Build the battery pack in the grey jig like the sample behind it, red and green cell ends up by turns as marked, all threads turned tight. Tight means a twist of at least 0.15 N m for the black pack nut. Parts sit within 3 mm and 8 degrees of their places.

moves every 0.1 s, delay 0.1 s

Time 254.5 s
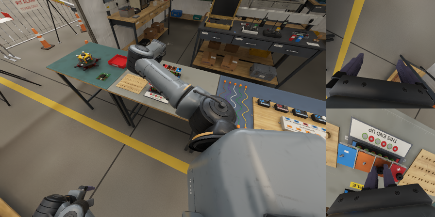C555 R489657420500600500401500486018e477563351 L407677231500600500492500400094e482641186 E415555

R500500500500504500500
R500500500500522500500
R500500500500541500500
R500500500500550500500e507481503
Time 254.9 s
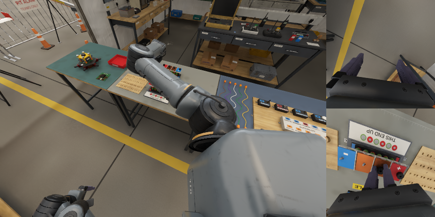C555 R489657420500600500400500509018e478560352 L407677231500600500492500400094e482641186 E415555

R500500500500551500500
R500500500500551500500
R500500500500551500500
R500500500500551500500
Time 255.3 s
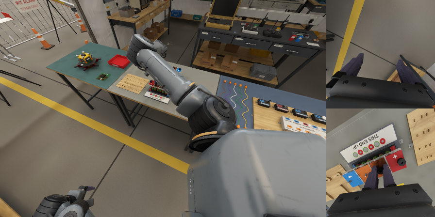C555 R489657420500600500435500576018e482553353 L407677231500600500492500400094e482641186 E415555

R500500500500551500500
R500500500501552500500e513482505
R500500500501552500500
R500500500501551501500
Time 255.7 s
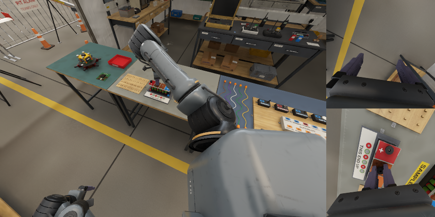C555 R489657420501600500508500600018e487546355 L407677231500600500492500400094e482641186 E415555

R500500500501551501500
R500500500500551500500
R500500500500551500500
R500500500500551500500
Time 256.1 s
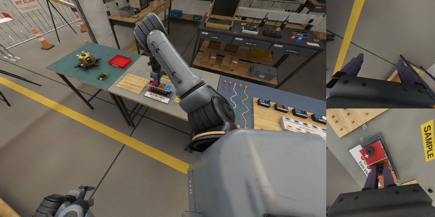C555 R489657420500600500576500565018e493540357 L407677231500600500492500400094e482641186 E415555

R500500500500552500500
R500500500500552500500e520490506
R500500500500551500500
R500500500500551500500
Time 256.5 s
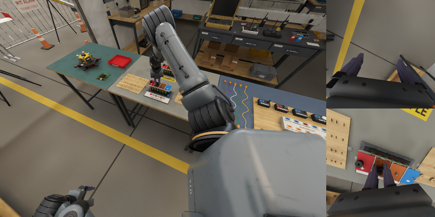C555 R489657420500600500600500491018e501536359 L407677231500600500492500400094e482641186 E415555

R500500500500551500500
R500500500500551500500
R500500500500551500500
R499500500500551500500
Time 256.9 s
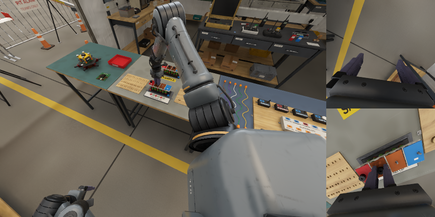C555 R488656423500600500564500423018e507534365 L406676235500600500492500400094e481640190 E415555

R499500500500551500500
R499500500500551500500
R499500500500551500500e509501503
R500500500501551500500e504500501
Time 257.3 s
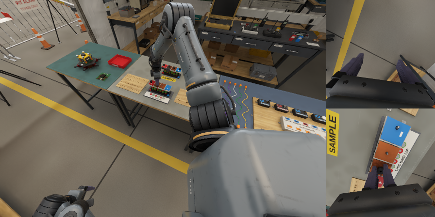C555 R488656423501600500491500400018e513534368 L406676235500600500492500400094e481640190 E415555

R500500500501548500500e502500501
R499500500500530500500
hold
hold
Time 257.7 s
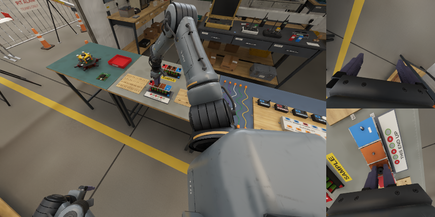C555 R489657420500600500440500420018e516536365 L407677231500600500492500400094e482641186 E415555

hold
R500500500500500500510
R500500500500500500508
hold
hold
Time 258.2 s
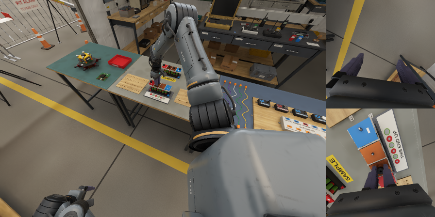C555 R489657420500600500440500420028e516536365 L407677231500600500492500400094e482641186 E415555

hold
hold
R500500500500488500500
R500500500500467500500
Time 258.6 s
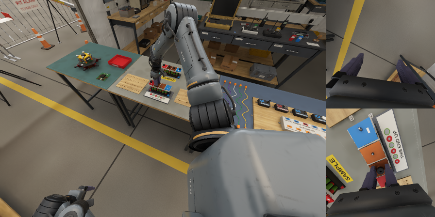C555 R489657420500600500446500416026e515536365 L407677231500600500492500400094e482641186 E415555

R500500500500453500500
R500500500500449500500
R500500500500449500500
R501500500500449500500
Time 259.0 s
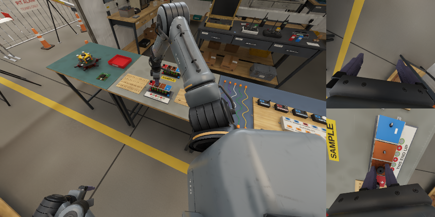C555 R489657420501600500518500402026e507535362 L407677231500600500492500400094e482641186 E415555

R500500500500449500500
R500500500500449500500
R500500500500449500500
R500500500500449501500
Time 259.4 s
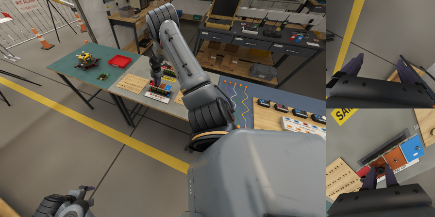C555 R489657420501600500582500443026e498537359 L407677231500600500492500400094e482641186 E415555

R500500501500449500500
R500500501500449500500
R500500500499449500500
R501500500500449500500
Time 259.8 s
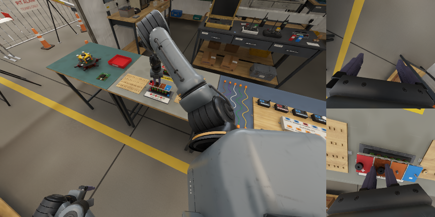C555 R489657420500600500598500517026e491542356 L407677231500600500492500400094e482641186 E415555

R500500500500449500500
R500500500500449500500
R500500500500449500500e490512497
R500500500500449500500
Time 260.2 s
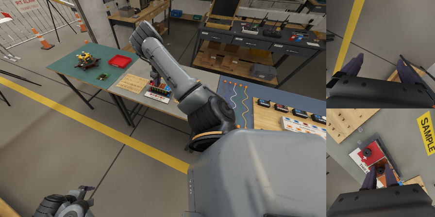C555 R489657420500600500557499582026e485548354 L407677231500600500492500400094e482641186 E415555

R500500500499449500500
R500500500499449500500
R500500500500449500500
R500500500500449500500
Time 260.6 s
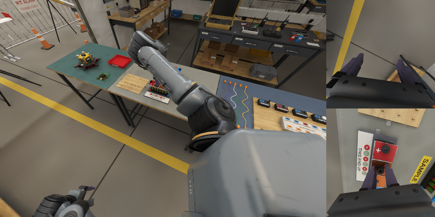C555 R489657420500600500483500598026e480555352 L407677231500600500492500400094e482641186 E415555

R500500500500449500500
R500500500500449500500e495514498
R500500500500448500500
R500500500499448500500e499506500
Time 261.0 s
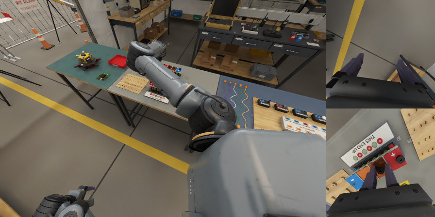C555 R489657420500600501418500557026e477562351 L407677231500600500492500400094e482641186 E415555

R500500500499449500500e501500501
R500500500500449500500e501500501
R501500500500461500500e500500500
R501501500500482500500
